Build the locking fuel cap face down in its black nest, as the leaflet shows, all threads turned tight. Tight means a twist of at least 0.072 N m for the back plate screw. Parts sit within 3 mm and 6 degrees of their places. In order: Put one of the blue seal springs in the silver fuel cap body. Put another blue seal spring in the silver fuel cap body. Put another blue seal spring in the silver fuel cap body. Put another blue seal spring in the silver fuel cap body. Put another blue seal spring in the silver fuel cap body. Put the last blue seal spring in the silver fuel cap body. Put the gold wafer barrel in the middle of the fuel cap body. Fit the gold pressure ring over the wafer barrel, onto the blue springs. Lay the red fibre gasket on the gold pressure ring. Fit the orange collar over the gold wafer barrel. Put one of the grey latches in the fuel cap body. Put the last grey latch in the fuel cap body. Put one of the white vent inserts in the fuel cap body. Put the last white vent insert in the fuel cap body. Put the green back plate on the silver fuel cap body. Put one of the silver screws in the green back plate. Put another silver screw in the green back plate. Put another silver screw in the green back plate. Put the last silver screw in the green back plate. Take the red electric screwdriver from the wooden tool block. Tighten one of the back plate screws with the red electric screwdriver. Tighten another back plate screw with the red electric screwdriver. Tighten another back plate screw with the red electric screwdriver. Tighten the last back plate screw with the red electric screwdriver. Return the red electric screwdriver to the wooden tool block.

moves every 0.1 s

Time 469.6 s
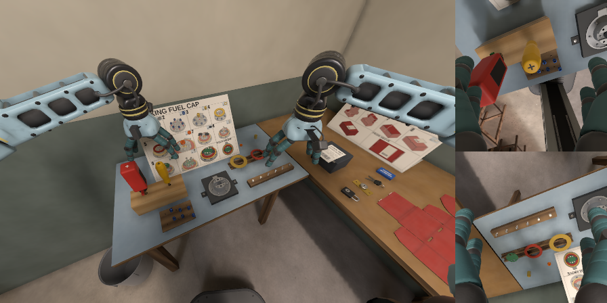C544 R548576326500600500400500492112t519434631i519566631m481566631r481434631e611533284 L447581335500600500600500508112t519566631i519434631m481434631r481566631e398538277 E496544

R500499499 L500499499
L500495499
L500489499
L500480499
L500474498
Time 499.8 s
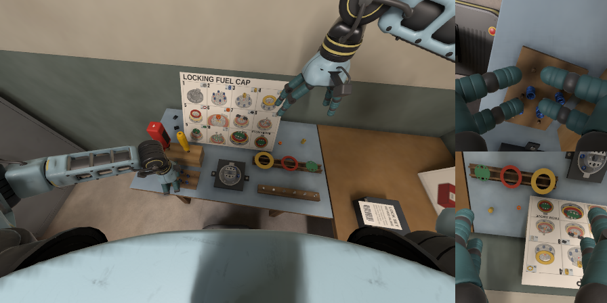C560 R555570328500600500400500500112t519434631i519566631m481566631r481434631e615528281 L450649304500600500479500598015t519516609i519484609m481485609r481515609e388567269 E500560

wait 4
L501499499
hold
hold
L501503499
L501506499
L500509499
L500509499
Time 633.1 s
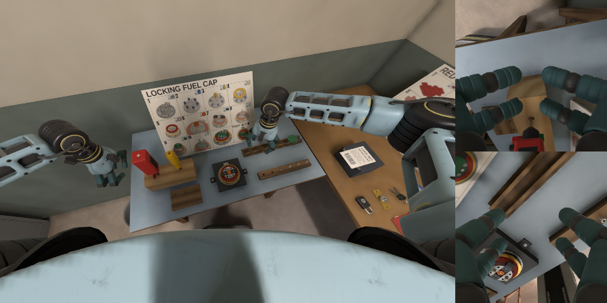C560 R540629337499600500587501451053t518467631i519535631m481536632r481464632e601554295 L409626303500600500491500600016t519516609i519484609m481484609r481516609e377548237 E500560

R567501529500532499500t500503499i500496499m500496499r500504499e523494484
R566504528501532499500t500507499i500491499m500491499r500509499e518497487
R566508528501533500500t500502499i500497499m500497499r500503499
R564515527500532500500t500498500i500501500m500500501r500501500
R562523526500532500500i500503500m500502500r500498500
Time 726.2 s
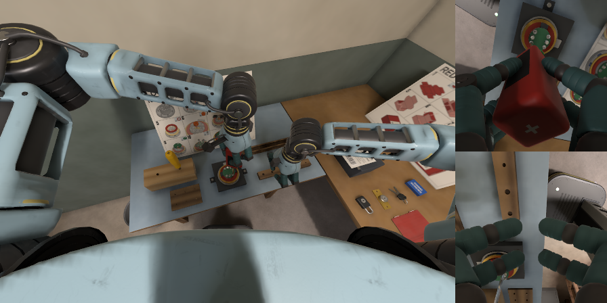C560 R549625304500600500527500404013t519485609i519514609m481515609r481486609e619551279 L509601308499600499445500584017t520517628i519483629m481482628r481520628e435532305 E500560

Li508522489m508526487r508470484
Li508522489m508526487r508470484
L499502498i508522489m508526487r508470484
L499500498i508522489m508526487r508470484
L499499498i508522489m508526487r508470484
Li508522489m508526487r508470484
L499499499500499500500i508522489m508526487r508470484
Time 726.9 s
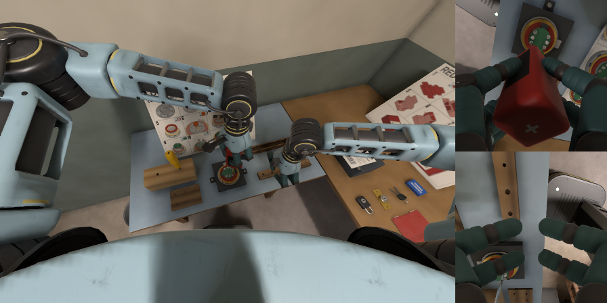C560 R549625303500600500527500404013t519485609i519514609m481515609r481486609e619551278 L509601308499600499445500584017t520517628i519483628m481482628r481520628e435531304 E500560

L499499499500494500500i508522489m508526487r508470484
L499499499500492500500i508522489m508526487r508471485
Li508522489m508526487r508471485
L499498499i508522490m508526487r508471485
L499496499i508522490m508526487r508471485
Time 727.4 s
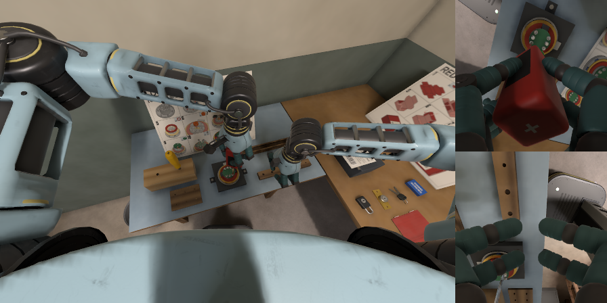C560 R549625303500600500527500404013t519485609i519514609m481515609r481486609e619551278 L509601308499600499439500579018t520517628i519483628m481481628r481520628e435531304 E500560

L499493499i508522489m508526487r508471485
L498488498i508522489m508526487r508471485e499492498
L491483494500504500500i508522489m508526487r508471485
L479479488500509500500i508522489m508526487r508471485
L465476481500516500500i509522489m508526487r508471485
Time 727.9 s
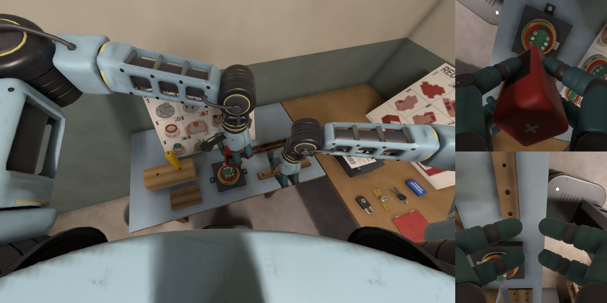C560 R549625303500600500527500404013t519485609i519514609m481515609r481486609e619551278 L507597307499600499441500581018t519517628i519483628m481481628r481520628e432528303 E500560

L453474477500521500500i509522489m508526487r508471485
L445476475500524500500i509522489m508526487r508471485
L439481475500525500500i509522489m508526487r508471485
L436487477500526500500i509522489m508526487r508471485
L434492481500526501500i509522489m508526487r508471485
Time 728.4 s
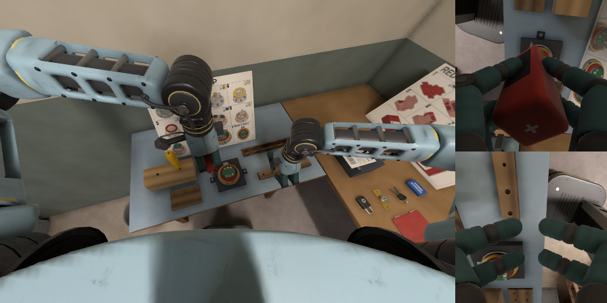C560 R550625303500600500527500404013t519485609i519514609m481515609r481486609e619551278 L488589299500600500468500595018t519517628i519483628m481481628r481520628e412527295 E500560

L433496487500526501500i509522489m508526487r508471485
L432498494500526501500i509522489m508526487r508471485
L432500501500526501500i509522489m508526487r508471485
L432501507500526501500i509522489m508526487r508471485
L433502513500526501500i509522489m508526487r508471485
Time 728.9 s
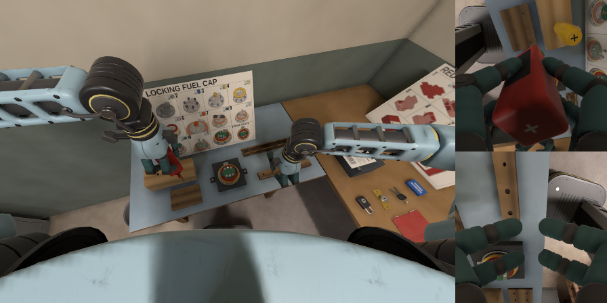C560 R550625303500600500527500404013t519485609i519514609m481515609r481486609e619551278 L462588297500600500501500600018t519517628i519483628m481481628r481520628e389533275 E500560

L434504517500526501500i509522489m508526487r508471485
L438506520500524501500i509522489m508526487r508471485
L444507519500522501500i509522489m508526487r508471485
L457508516500517502500i509522489m508526487r508471485
L474509509i509522489m508526487r508471485
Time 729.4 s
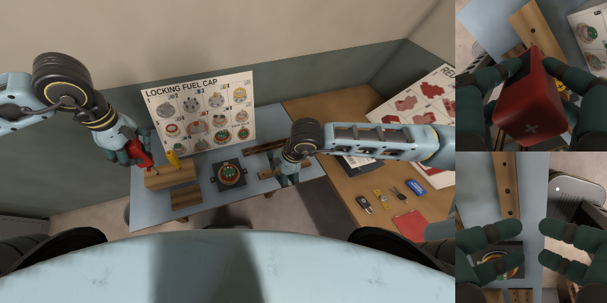C560 R550625304500600500527500404013t519485609i519514609m481515609r481486609e620551278 L440591304500600500532500595018t519517628i519483628m481481628r481520628e380540257 E500560

L488508504i509522489m508526487r508471485
L496505501501502501500i509522489m508526487r508471485
Li509522489m508526487r508471485
Li509522489m508526487r508471485
Li509522489m508526487r508471485
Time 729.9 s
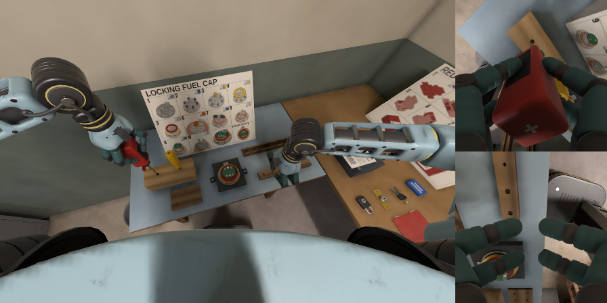C560 R550625303500600500527500404013t519485609i519514609m481515609r481486609e619551278 L437593305499600500536500593018t519517628i519483628m481481628r481520628e379542255 E500560

Li509522489m508526487r508471485
Li509522489m508526487r508471485
Li509522489m508526487r508471485
Li509522489m508526487r508471485
Li509522489m508526487r508471485
Li509522489m508526487r508471485
L501499499i509522489m508526487r508471485
Li509522489m508526487r508471485
Li509522489m508526487r508471485
Li509522489m508526487r508471485
Li509522489m508526487r508471485
Li509522489m508526487r508471485
L501499500i509522489m508526487r508471485
L501501501i509522489m509526487r508471485
L501504501i509522489m509526487r508471485
L501507500500499501500i509522489m509526487r508471485
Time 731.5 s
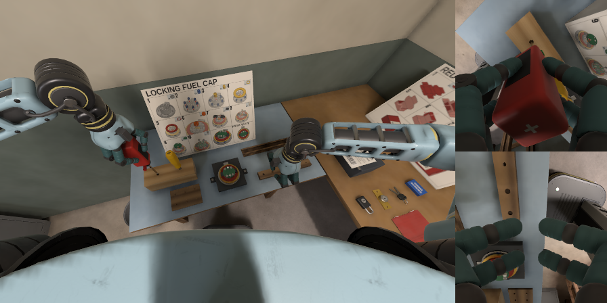C560 R550625303500600500527500404013t519485609i519514609m481515609r481486609e619551278 L437594306499600500536500593018t519517628i519483628m481481628r481520628e380542256 E500560

L501511499500498501500i509522489m509526487r508471486
L501514498500498500500i509522489m509526487r508471486
L500520499500497500500i509522489m509526487r508471486
L500525498500497500500i509522489m509526487r508471485
L500527499i509522489m509526487r508471485e501502502
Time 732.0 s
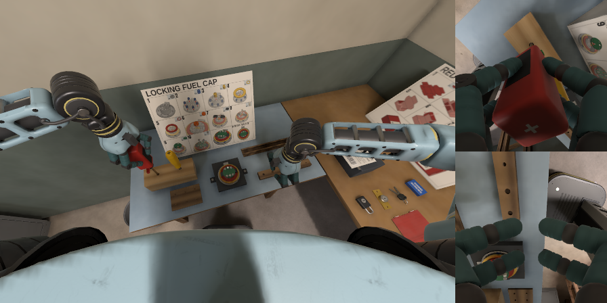C560 R550625303500600500527500404013t519485609i519514609m481515609r481486609e619551278 L437601306498600500533501594018t519517628i519483628m481481628r481520629e380543257 E500560

L501527498i509522489m509526487r508471485
L501522499i509522489m509526487r508471485
L501517498i509522489m509526487r508471485
L500511499i509522489m509526487r508471485
L500506499i509522489m509526487r508471485
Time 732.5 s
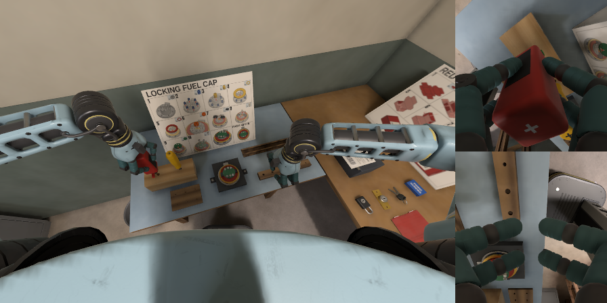C560 R550626303500600500527500404013t519485609i519514609m481515609r481486609e619551278 L437610306498600500532501595018t519517628i519483628m481481628r481520629e380544257 E500560

L500503499i509522489m509526487r508471485
Li509522489m509526487r508471485
Li509522489m509526487r508471486
Li509522489m509526487r509471486
Li509522489m509526487r509471485
Li509522489m509526487r509471485
Lt499491497i505517493m505520492r505478491
Lt499497499i502505498m502506498r502494498
